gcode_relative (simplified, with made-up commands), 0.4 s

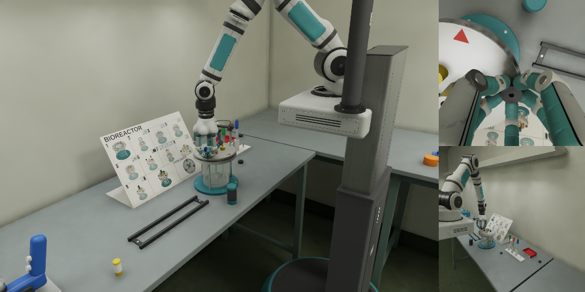R 423 288 180, 0 0 -100, 64 77 0, 21, tips 0 -17 147, 16 -5 146, 11 15 147, -12 16 146, -19 -5 146. Base. Camera -311 1147 673, 57 -73 -38, -79 -61 -4

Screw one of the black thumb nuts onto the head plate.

G91 G1 X1.1 Y1.4 Z-0.1 A0.0 B-0.2 C-45.3 S6.3
